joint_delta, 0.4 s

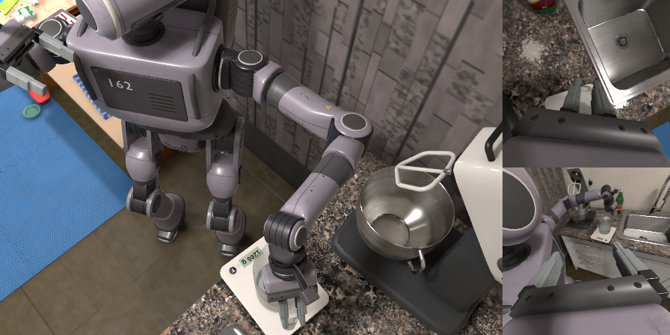R joints 79 40 -14 128 -64 80 11, 264 -99 395, 12 92 -37, 99 -10 6, 94. L joints 99 63 -88 85 -109 79 47, 569 459 149, 47 21 -86, 41 -91 0, 23. Torso joints 381. Camera 803 432 1061, -52 -12 -85, -23 97 0

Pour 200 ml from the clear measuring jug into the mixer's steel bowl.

R501499499498499500500500 L503500491494579443325499
